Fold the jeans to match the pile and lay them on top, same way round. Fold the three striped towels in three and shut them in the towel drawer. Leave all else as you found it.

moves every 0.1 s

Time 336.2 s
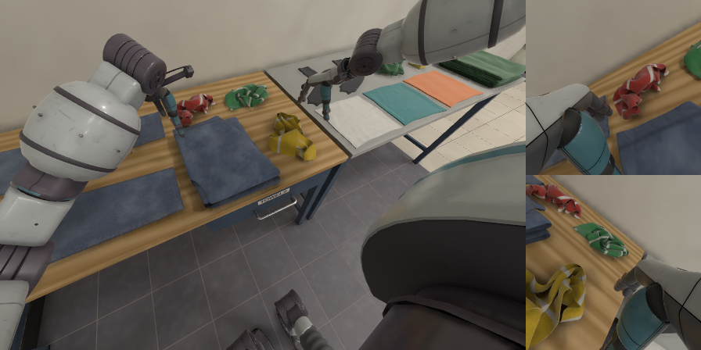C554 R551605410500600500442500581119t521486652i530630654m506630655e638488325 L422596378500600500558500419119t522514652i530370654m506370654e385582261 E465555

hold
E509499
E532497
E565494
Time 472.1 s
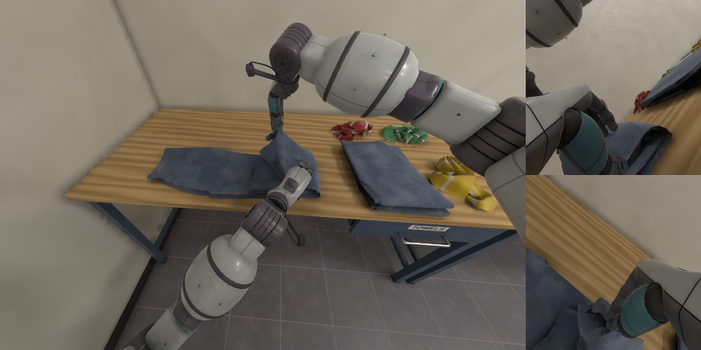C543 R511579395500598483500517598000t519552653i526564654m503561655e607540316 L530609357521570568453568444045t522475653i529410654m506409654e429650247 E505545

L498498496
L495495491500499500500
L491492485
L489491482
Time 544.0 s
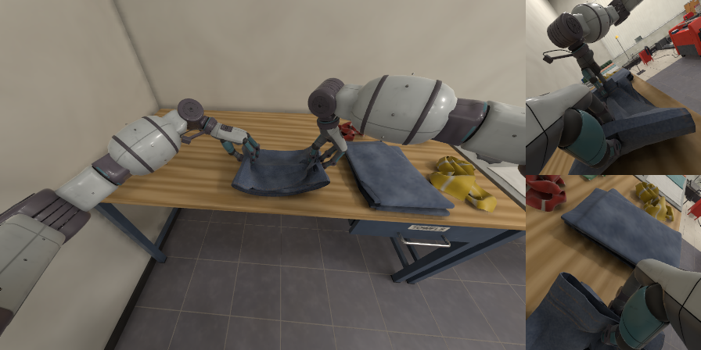C543 R553608382466594502594535493010t520531654i529561654m505562655e626538303 L483608385535594497407535508008t522447651i530419654m506418654e377585303 E505545

R500493499501500503500 L498493499
R501496499
hold
R501499500
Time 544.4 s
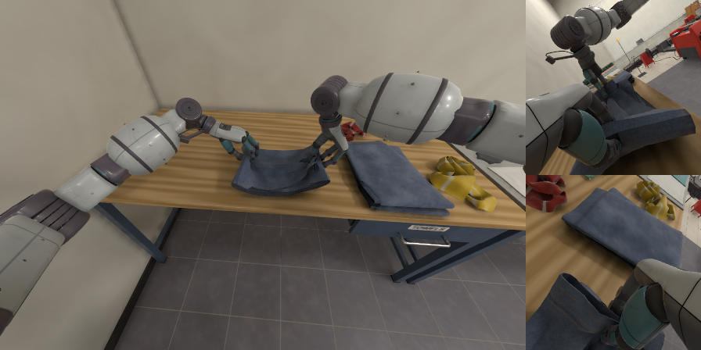C543 R553607381464593503593536493010t520531654i529561654m505562655e628538303 L483607385537593497407537508008t522447651i530419654m506418654e377586303 E505545

hold
L499499500
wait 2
R501493500500499500500 L499493499500499500500
R502485501500498500500 L498485498500497500500e492492499
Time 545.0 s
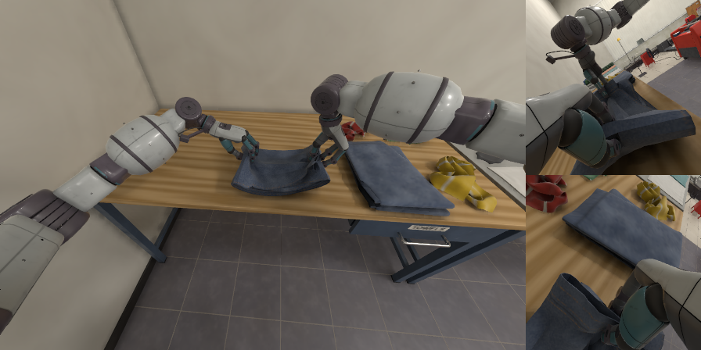C543 R553606381464593502593536493010t520531654i529561654m505562655e628538302 L483606385537593497407537507008t522447651i530419654m506418654e377585302 E505545

R503476503500497501500 L496477496500496499500e489489497
R503472505500496501500 L496472494500496499500e488489496
R502472506500495501500 L497472494500495500500
R501477507500495501500 L498476494500494500500
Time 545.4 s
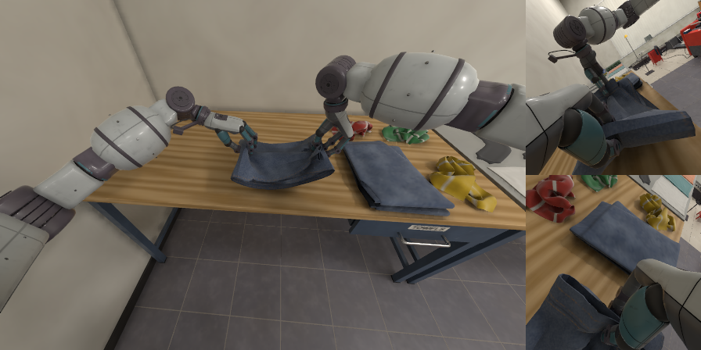C543 R553596384463593500593537499011t521531654i529561654m505562655e628533303 L482596383537593499407537501008t522447651i530419654m506418654e372581301 E505545

R501480510501493500500e497487502 L499479492500492499500
R500483513501490500500 L500482491500490499500
R499483515500489500500 L501483489500489500500m500508497
R499485517500489500500 L502485488500489500500
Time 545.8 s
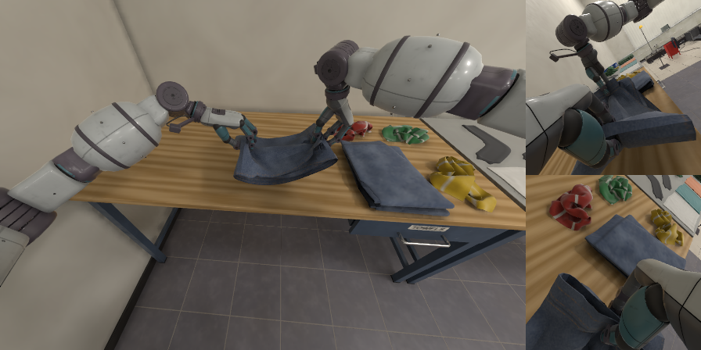C543 R553588389463593494592537512010t521531655i529561654m505562655e626530304 L483588380537593505408537487008t521446651i530419654m506418654e366578298 E505545

R498486519500488500500 L503486487501489500500
R498488520501488500500 L503487487501488500500
R498490520501489500500t503539487 L503489487500488499500
R497491520501489500500 L503491487500488499500
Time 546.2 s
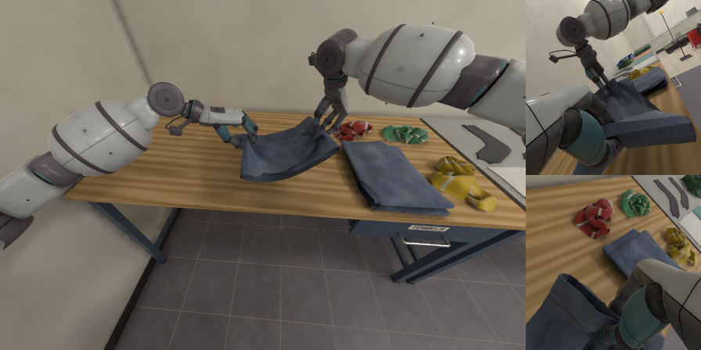C543 R552584396464593489589537526010t522531655i529562655m505562655e621528307 L484584376536593511411537473007t521446651i530419654m506418654e360574293 E505545

R497492519501488500500 L504493487500489500500
R496493518501488500500e490494506 L505493488500489500500e489489493
R496494517501489500500e490493506 L506494488500488500500
R495495516501489500500 L506495487500488500500
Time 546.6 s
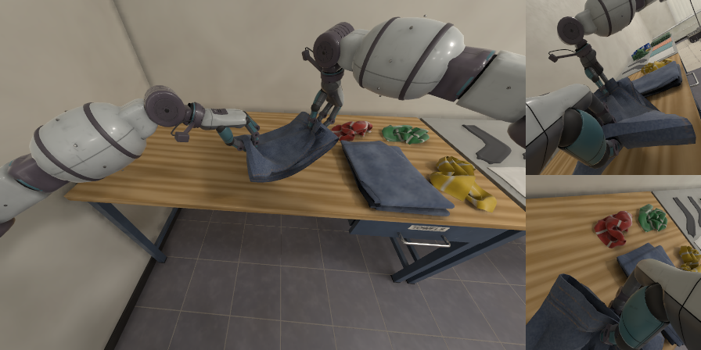C543 R550582404467593482583537542010t522531655i529562655m505561655e616526311 L487582371533593517418537457008t520446651i530419654m506418654e356571290 E505545

R493495516501489500500 L507495488501489500500
R493497516501489500500 L508496488501489500500
R493497516501488500500 L508496489500488500500
R492497515501488500500 L509497489500488500500
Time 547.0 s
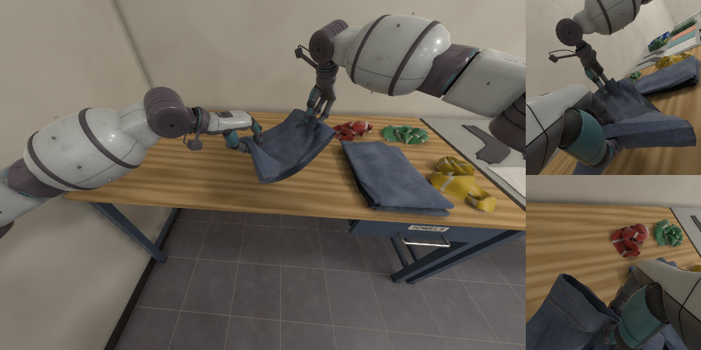C543 R547581410470593477575537554010t523531655i529562655m505561655e611525314 L490581367531593522425537445007t520446650i530419654m506418654e356571289 E505545

R491498515501489501500 L510497490500489500500
R491499515501489501500 L510498490500489500500
R491499515501489500500 L510499491501488501500
R490498514501488500500 L511499491501488501500
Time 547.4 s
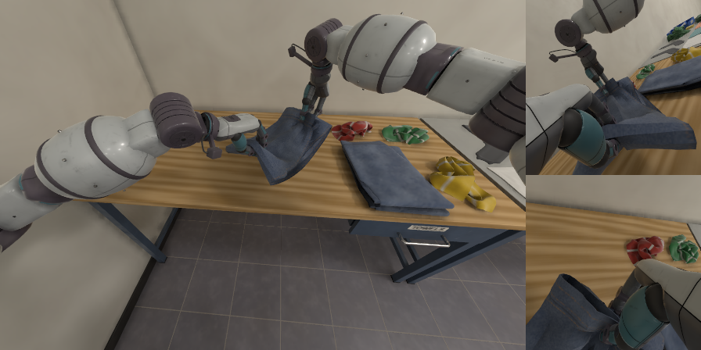C543 R542581416474593472564538567010t523531655i529562655m505561655e605526317 L494581364526593527437538432007t520446650i530420654m506418654e360575292 E505545

R489498514501488500500 L512498491500488500500
R489499514501489500500e484498508 L512498492500488500500
R489499513501489500500e484497508 L512498493500489500500
R489499512501488500500 L513498493500489501500
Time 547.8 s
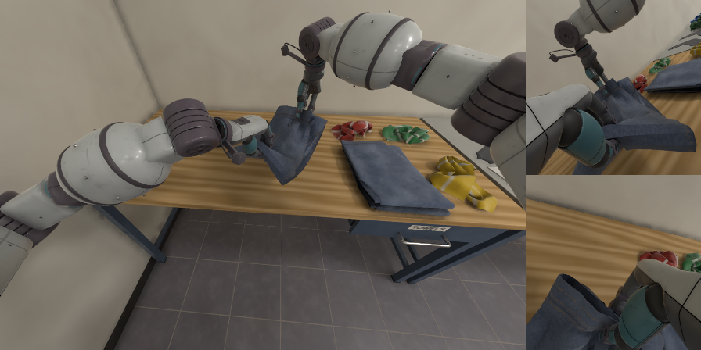C543 R538580421479593469554538576010t523531655i529562655m505561655e599525320 L498580362522593530447538424007t519446650i530420654m506418654e367580297 E505545

R488498510501488500500 L513497493501488501500
R488499509501489500500 L514498492501488500500
R487499509501489501500 L514498493500488500500e527507519
R486499509501488501500 L514498494500488501500
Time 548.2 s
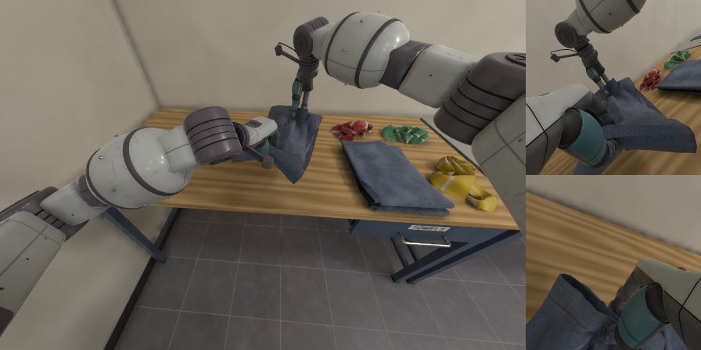C543 R533580425485593465538538584010t524531655i529562655m505561655e593526322 L504580360516593534463538415007t519446650i530420654m506418654e378584304 E505545

R486499508501488500500 L514498494500489501500
R486499507501489500500 L515499494500489501500
R488498505500491500500 L512498495500491501500
R491498504500493500500 L510498496500493501500
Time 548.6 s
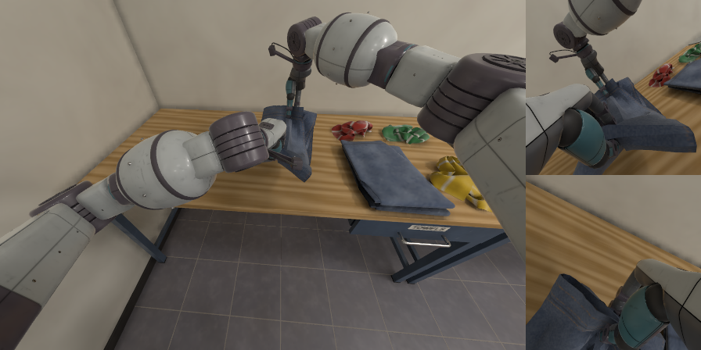C543 R528580427490592463526538589010t524531655i529562655m505561654e587526324 L509580358511593536475537411007t519446650i530420654m506418654e390587311 E505545

L505498497
R498499501t501539487
hold
hold
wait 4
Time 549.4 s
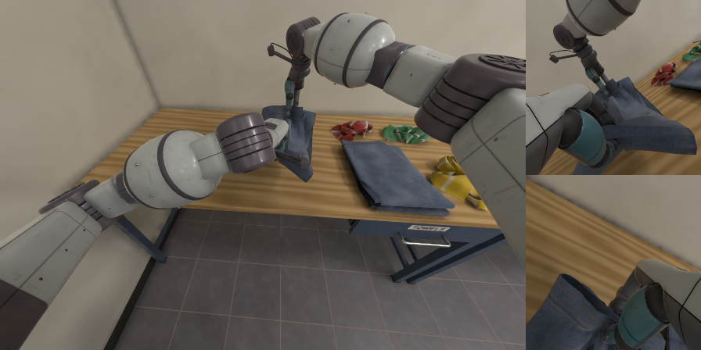C543 R527580427491593463524538589010t524531655i529562655m505561654e586527325 L510580358509593536477537410007t519446650i530420654m506418654e393587313 E505545

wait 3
B500498500
B500495501
B499492502
B499489502
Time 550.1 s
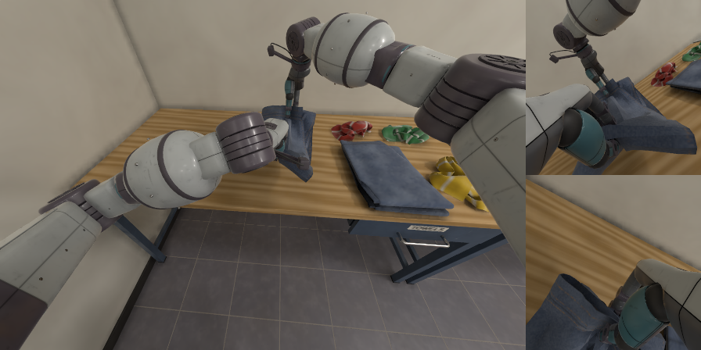C543 R527580427491593463524538589010t524531655i529562655m505561654e586526325 L510580358510593536477537410007t519446650i530420654m506418654e393587312 E505545

B499487502
B499485503
B498483504
B498480504
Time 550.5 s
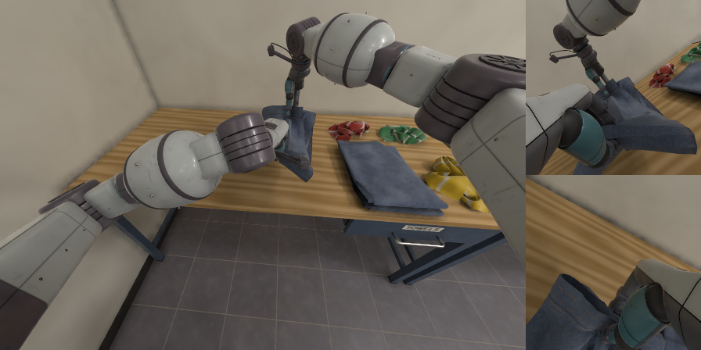C543 R527580427491593463524538589010t524531655i529562655m505561654e586527325 L510580358509593536477537410007t519446650i530420654m506418654e394587312 E505545

B498478504
B498476504
B498474505
B498472506
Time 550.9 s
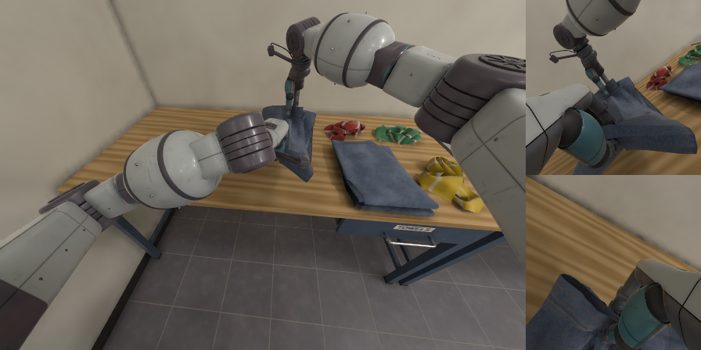C543 R527580427491593463524538589010t524531655i529562655m505561654e586527325 L510580358510593536477537410007t519446650i530420654m506418654e393587313 E505545

B498470506
B498468506
B497466506
B497465507
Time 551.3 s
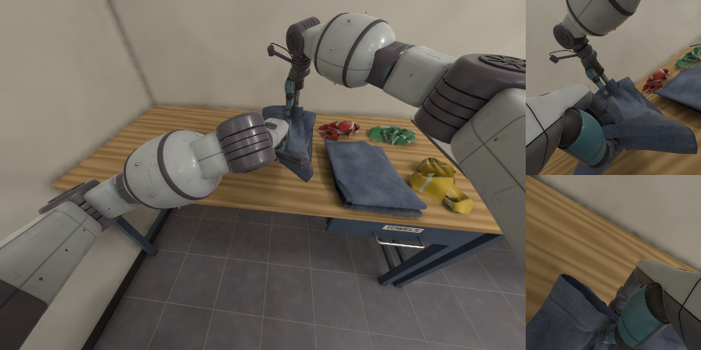C543 R527580427491593463524538589010t524531655i529562655m505561654e587527325 L510580358510593536477537410007t519446650i530420654m506418654e395587312 E505545

B497464507
B497463507
B497462507
B497461507
